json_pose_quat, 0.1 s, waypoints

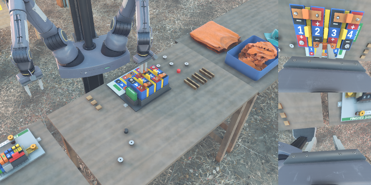R 371 -365 216, 1 0 -100, 34 -94 0, 57. L 352 236 151, 0 0 -100, 33 -94 0, 15. Base. Camera 1471 -210 1213, -65 24 -72, 35 94 0
{"right": {"position": [0.371, -0.365, 0.216], "rotation": [0.001, -0.985, -0.171, -0.004], "gripper": 0.057}, "left": {"position": [0.352, 0.236, 0.151], "rotation": [0.001, -0.986, -0.168, 0.001], "gripper": 0.015}, "base": [0.000, 0.000, 0.000]}

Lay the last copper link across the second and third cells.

{"right": {"position": [0.370, -0.366, 0.216], "rotation": [0.001, -0.985, -0.175, -0.002]}, "left": {"position": [0.352, 0.236, 0.141], "rotation": [-0.001, -0.985, -0.172, 0.002], "gripper": 0.000}, "base": [0.000, 0.000, -0.001]}
